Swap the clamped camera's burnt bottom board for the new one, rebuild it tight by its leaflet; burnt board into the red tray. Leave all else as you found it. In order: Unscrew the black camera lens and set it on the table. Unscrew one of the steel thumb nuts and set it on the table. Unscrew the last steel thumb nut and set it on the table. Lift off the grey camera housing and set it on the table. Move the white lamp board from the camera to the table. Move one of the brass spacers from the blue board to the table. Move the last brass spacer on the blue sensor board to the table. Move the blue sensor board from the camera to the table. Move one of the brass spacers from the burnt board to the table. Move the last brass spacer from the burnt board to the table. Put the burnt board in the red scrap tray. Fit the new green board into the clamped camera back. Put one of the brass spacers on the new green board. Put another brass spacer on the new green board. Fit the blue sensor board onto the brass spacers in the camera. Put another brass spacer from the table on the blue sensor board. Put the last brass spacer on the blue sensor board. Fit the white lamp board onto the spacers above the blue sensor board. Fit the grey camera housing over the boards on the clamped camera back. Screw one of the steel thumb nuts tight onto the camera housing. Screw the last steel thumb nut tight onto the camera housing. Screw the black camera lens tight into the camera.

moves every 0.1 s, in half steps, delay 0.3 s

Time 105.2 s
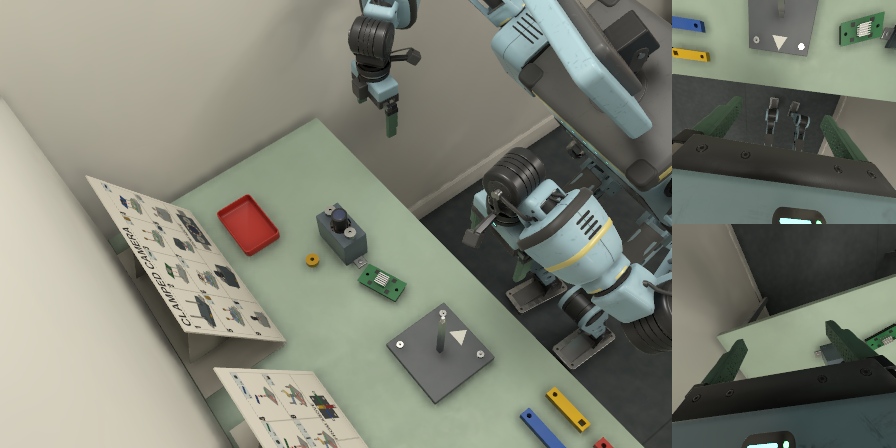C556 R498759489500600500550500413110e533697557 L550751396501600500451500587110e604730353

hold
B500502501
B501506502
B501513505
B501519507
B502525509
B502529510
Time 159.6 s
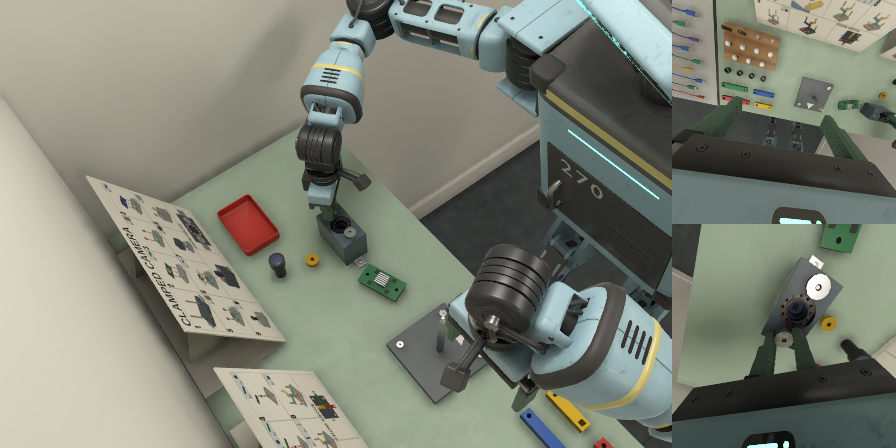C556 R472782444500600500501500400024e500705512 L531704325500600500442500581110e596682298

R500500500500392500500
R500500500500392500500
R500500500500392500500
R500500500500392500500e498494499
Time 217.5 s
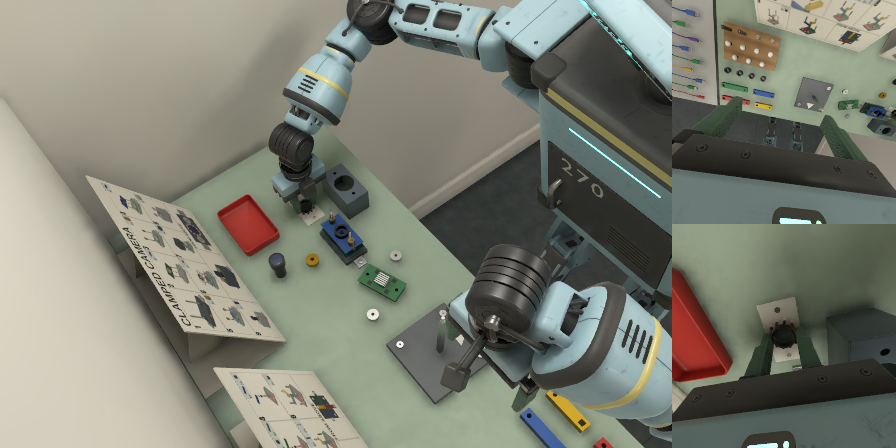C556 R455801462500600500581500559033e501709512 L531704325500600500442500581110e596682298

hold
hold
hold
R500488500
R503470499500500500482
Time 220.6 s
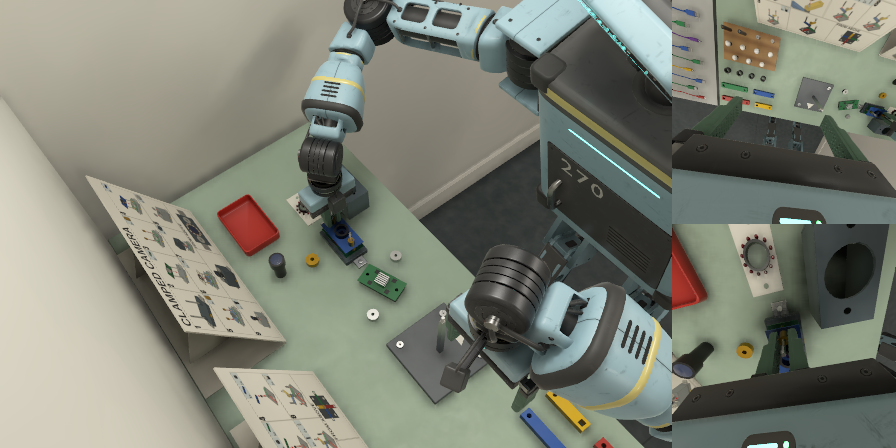C556 R472791444500600500581500559013e499707510 L531704325500600500442500581110e596682298

R501432504
R494436523
R485450548
R477474572
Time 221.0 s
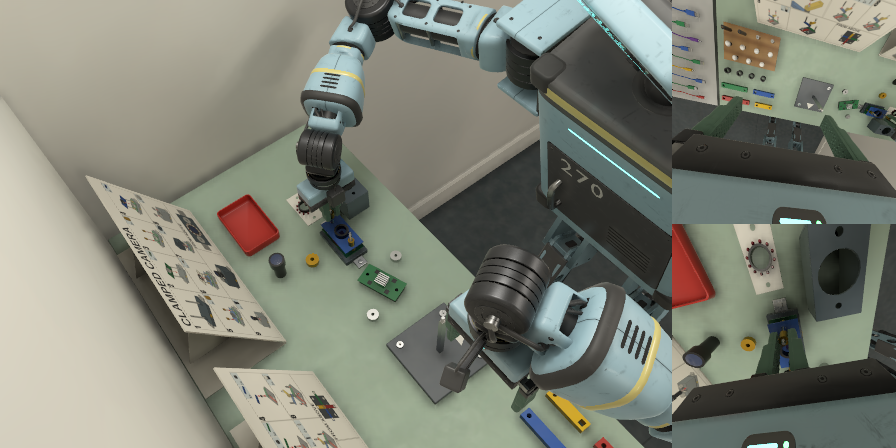C556 R472781444501600500581500559013e501704513 L531704325500600500442500581110e596682298

R467494592
R467516601
R468536597
R472560586
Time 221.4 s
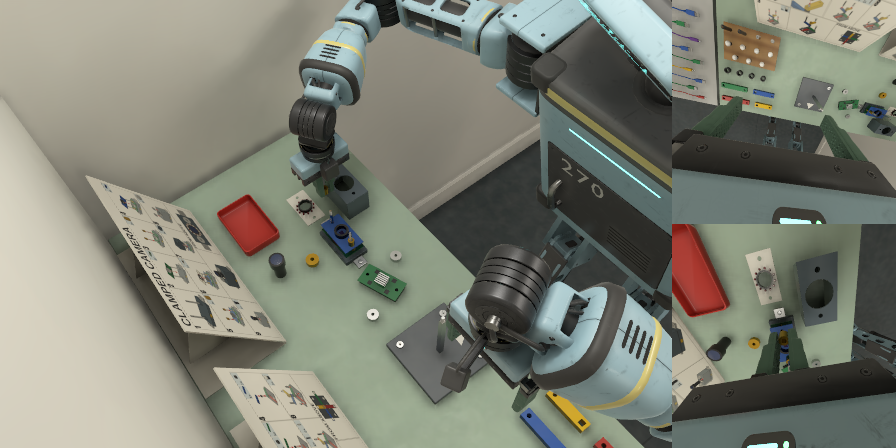C556 R467773459501600500581500559013e508702523 L531704325500600500442500581110e596682298

R475578570
R483588547
R491586525
R497568509
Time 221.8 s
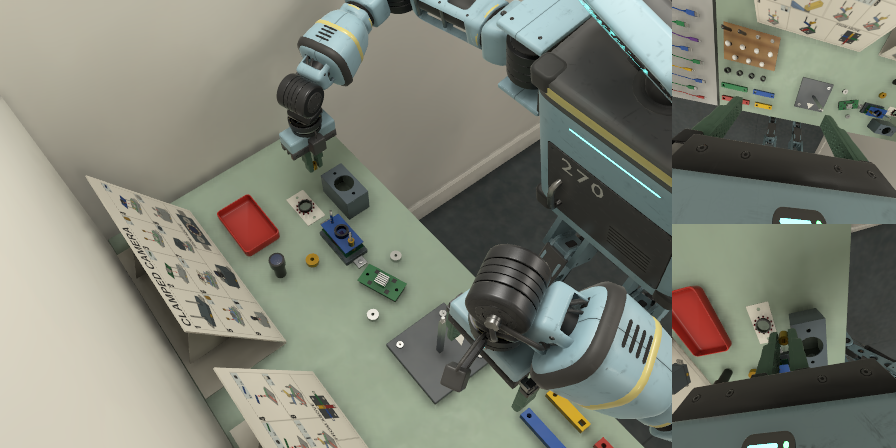C556 R461785478501600500581499559013e513703528 L532704325500600500442500581110e596682298

R499546502
R501526498
R501514498
hold
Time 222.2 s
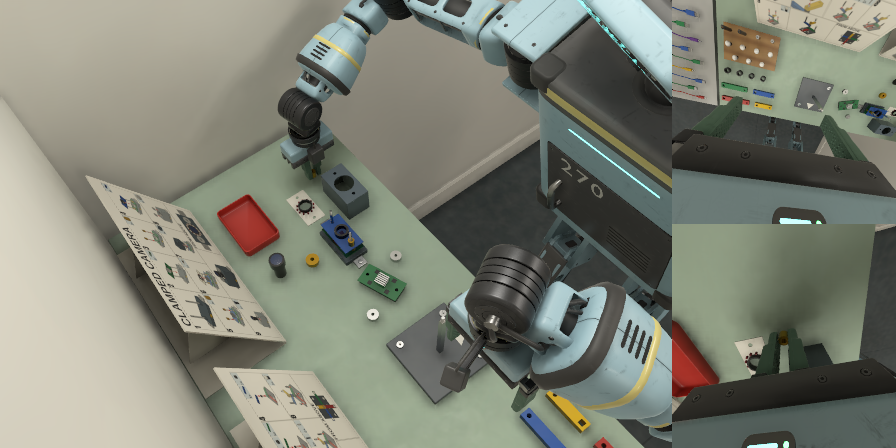C556 R460799481501600500581499559013e510706525 L531704325500600500442500581110e596682298

hold
R500502500500500500513
hold
R500500500
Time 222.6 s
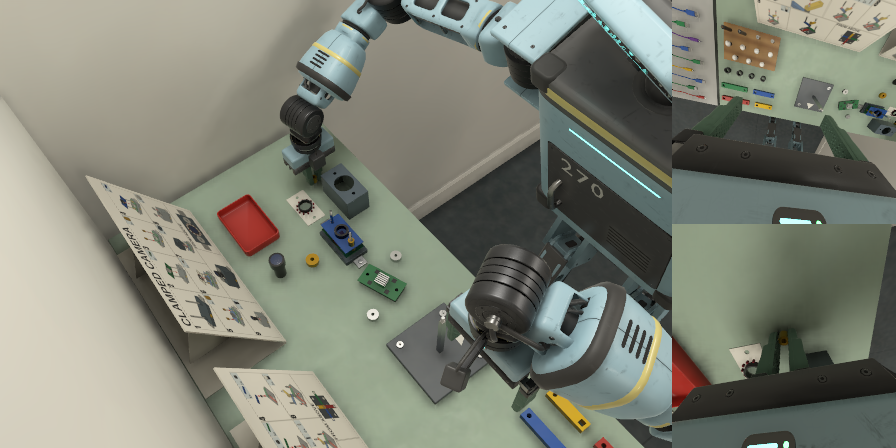C556 R460802481501600500581500559013e510706524 L532704325500600500442500581110e596682298

hold
hold
hold
R500480500
R501458498
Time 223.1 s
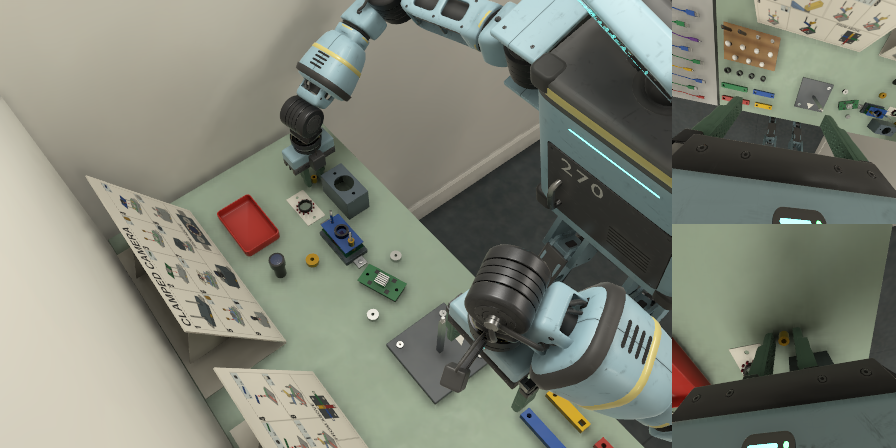C556 R460802481501600500581500559026e510706524 L531704325500600500442500581110e596682298

R505438487
R513426475
R520426456
R526434439
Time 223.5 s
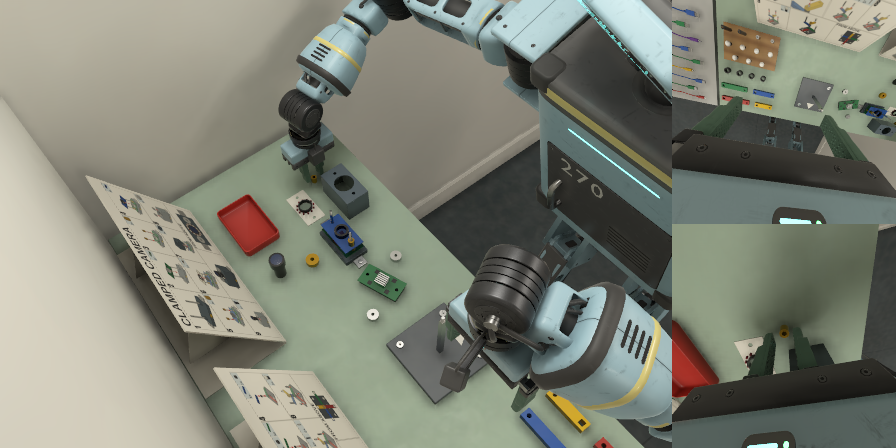C556 R461793480500600500581500559026e512704526 L531704325500600500442500581110e596682298

R532446428
R534454421
R537464418
R536472415
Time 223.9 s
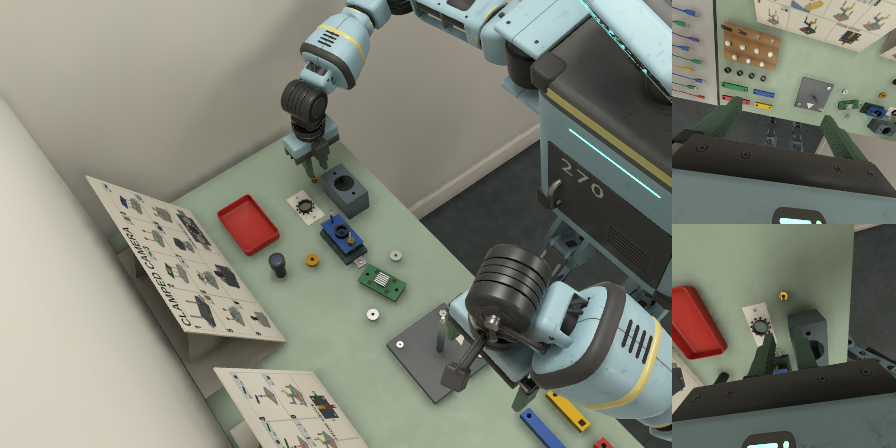C556 R466779468500600500581500559026e512703526 L531704325500600500442500581110e596682298

R537480413
R538488410e459502447
R539498412
R536510417
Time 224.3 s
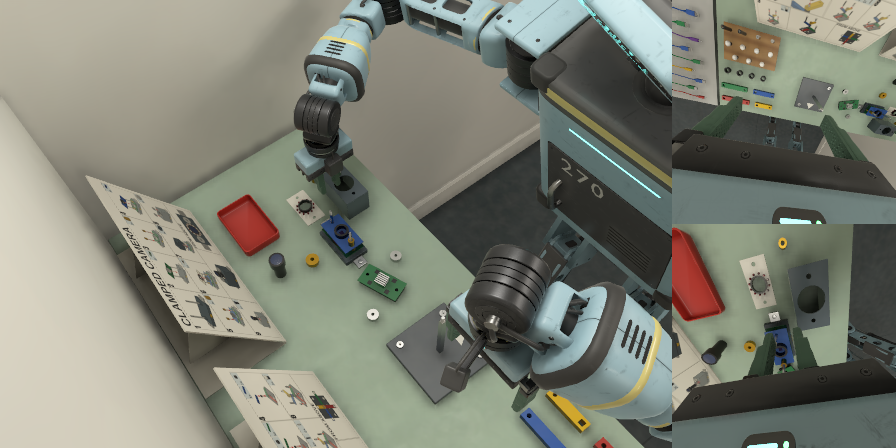C556 R474772449500600500581500559026e505704519 L531704325500600500442500581110e596682298

R529532436
R516544459
R509552480
R504554495
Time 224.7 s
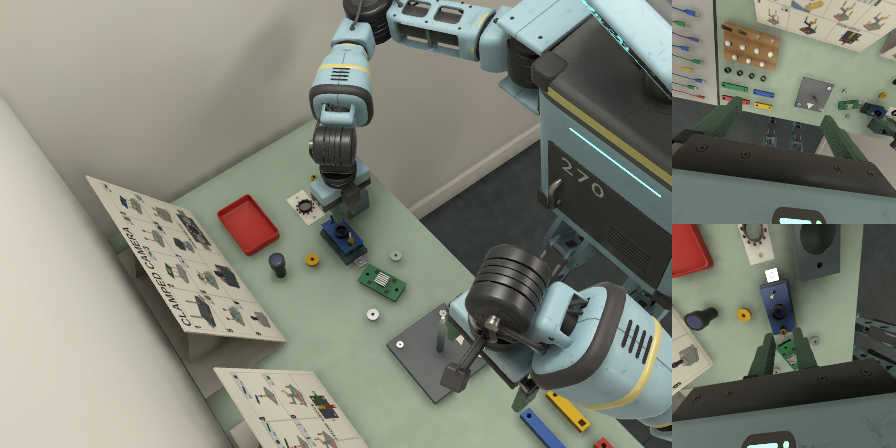C556 R482776431500600500581499559026e497706506 L531704325500600500442500581110e596682298

R500552500
R499542502
R500528500
R500516500
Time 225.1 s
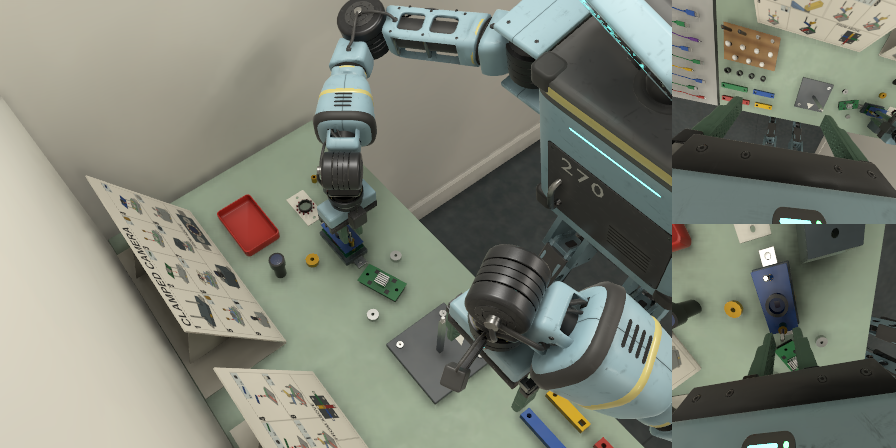C556 R483786429501600500581499559026e495711503 L531704325500600500442500581110e596682298

R500508500
hold
R500500500
R500500500500500500474
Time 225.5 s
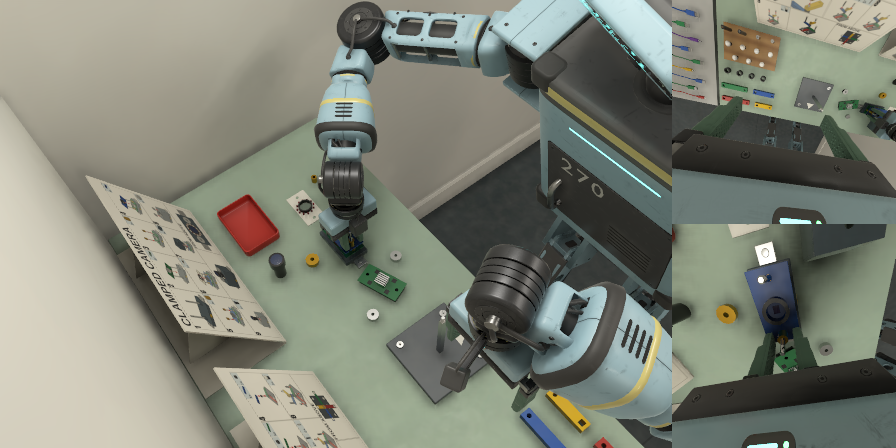C556 R483790429501600500581500559026e495712502 L531704325500600500442500581110e596682298

hold
hold
hold
hold
hold
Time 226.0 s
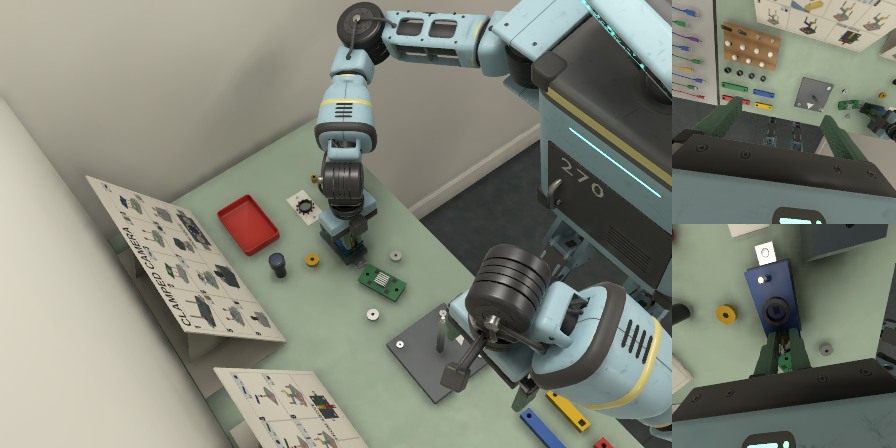C556 R483791429501600500581500559013e495713502 L531704325500600500442500581110e596682298

R502482501
R502462501e499480508
R501442503
R498434499
R489446490
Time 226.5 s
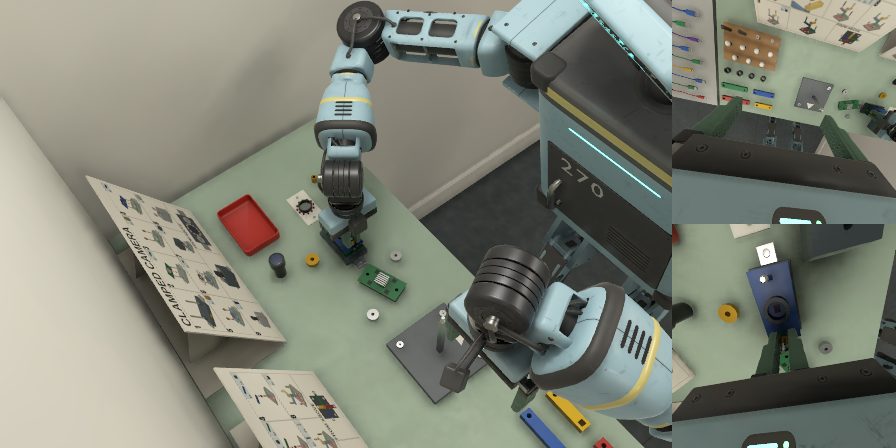C556 R483787429501600500581500559013e495711503 L531704325500600500442500581110e596682298

R472470477
R451494459
R433512443
R428528439e475512426
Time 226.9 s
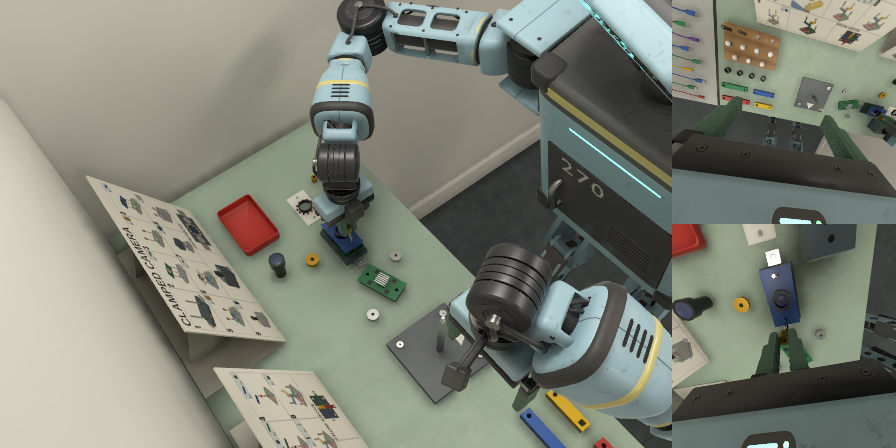C556 R480776427501600500581499559013e494707501 L532704326500600500442500581110e596682298

R428538441e479514422
R431546444
R439558451
R453568460
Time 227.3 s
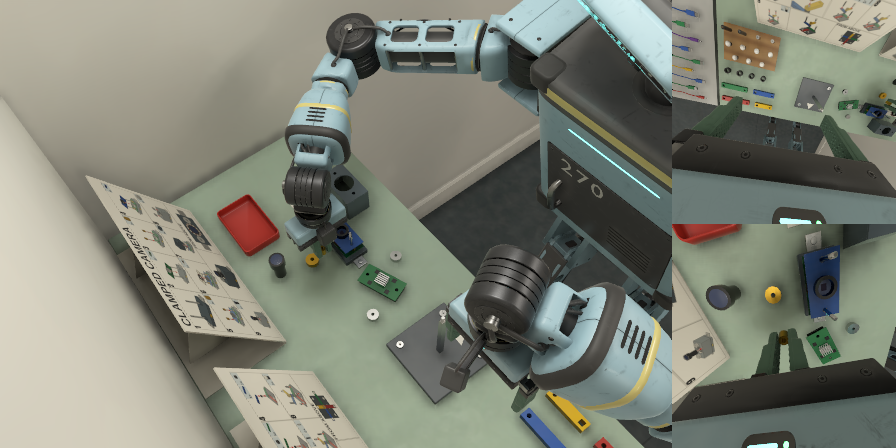C556 R465781414501600500581499559013e489710485 L531704325500600500442500581110e596682298

R467574474
R481562487
R495544496
R500528500
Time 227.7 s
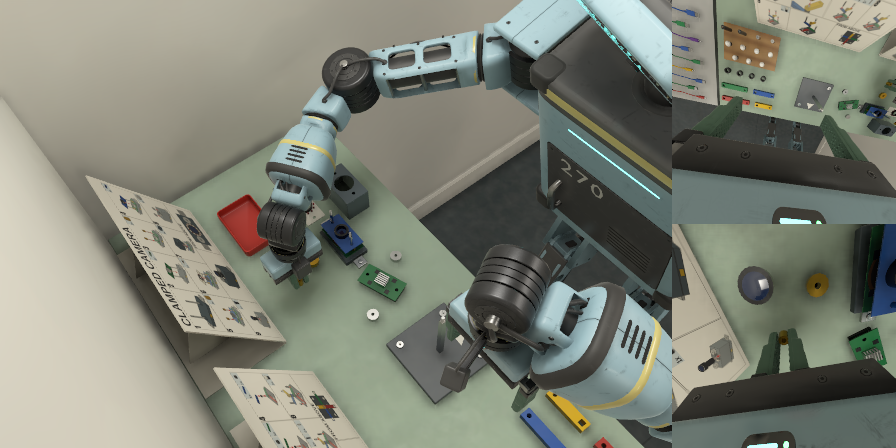C556 R454795405501600500581499559013e488718471 L531704325500600500442500581110e596682298

R499516502
R500508500
hold
hold
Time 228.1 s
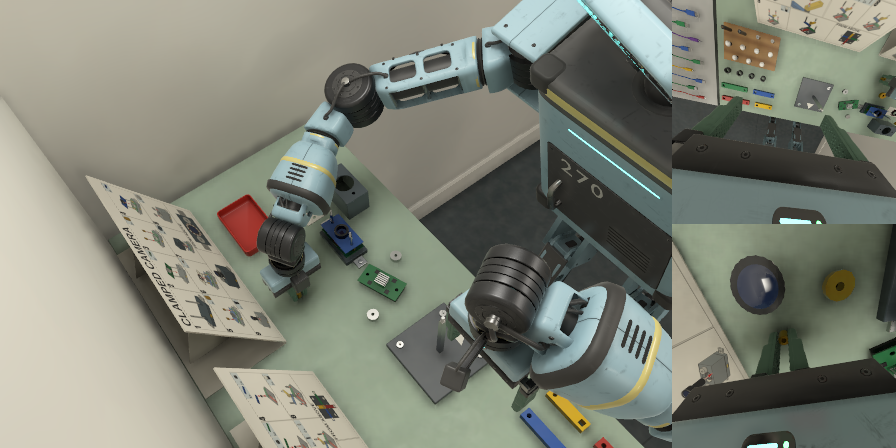C556 R453801405500600500581500559013e489721468 L531704325500600500442500581110e596682298

R500502500500500500513
R500500500
hold
hold
hold
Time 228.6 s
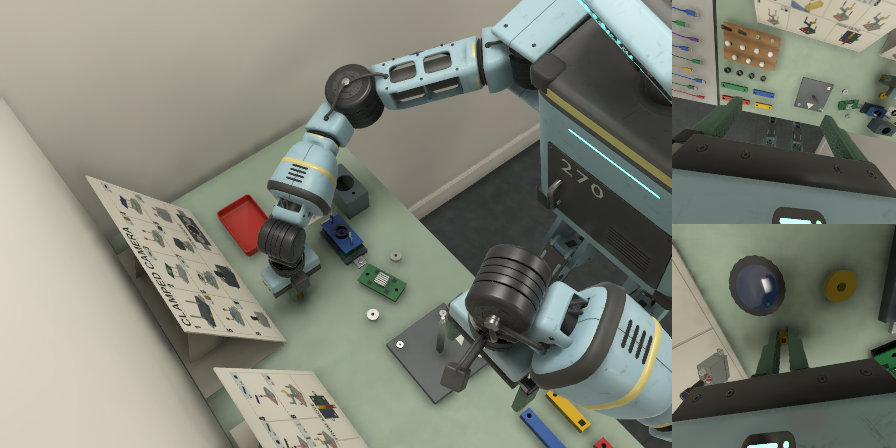C556 R453802405500600500581500559024e489721468 L531704325500600500442500581110e596682298

hold
R500480500
R503458503500500500518e495474513
R512438515e495464532
R523430531e497462552
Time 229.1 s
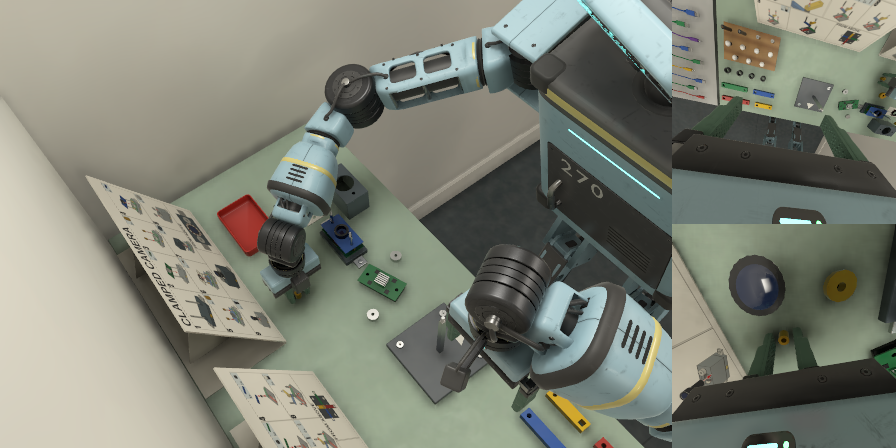C556 R453801405500600500581500559026e489721469 L531704325500600500442500581110e596682298

R537434547
R546442561
R553450572
R556462575
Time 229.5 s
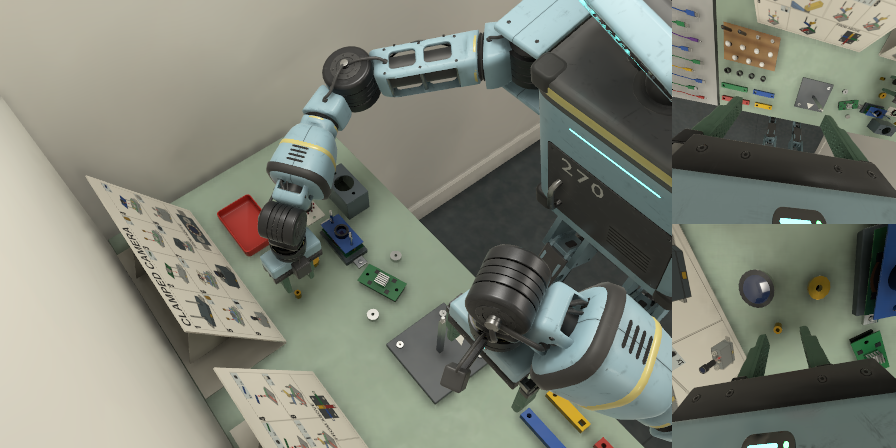C556 R457787409500600500581500559044e488712480 L531704325500600500442500581110e596682298

R558472576
R556484575
R543502558
R528520540
